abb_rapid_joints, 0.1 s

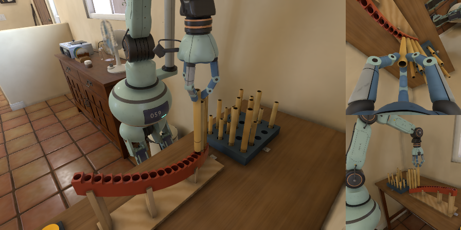R joints 12 12 99 1 63 -126, 448 -99 298, -1 -1 -100, -40 92 -1, 13, tips 0 -16 146, 12 7 145, -12 7 145. Torso joints 287. Base. Camera 780 -421 520, -69 50 -52, 62 79 -7
MoveAbsJ [12.3,11.9,98.6,0.9,62.7,-126.2], vmax, fine, tool0;
g_MoveTo 13.3;
Set_thumb [0.0,-16.4,146.0];
Set_index [12.0,6.8,145.5];
Set_middle [-11.8,7.0,145.1];
Set_torso [286.7];
Set_base [0.0,0.0,0.0];

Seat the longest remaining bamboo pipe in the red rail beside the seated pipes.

MoveAbsJ [11.6,11.9,99.5,0.2,61.6,-125.2], vmax, fine, tool0;
g_MoveTo 0.0;
Set_thumb [0.0,-0.2,137.8];
Set_index [-5.6,-5.6,134.2];
Set_middle [4.3,-4.9,134.1];
Set_base [-0.2,-0.3,0.0];
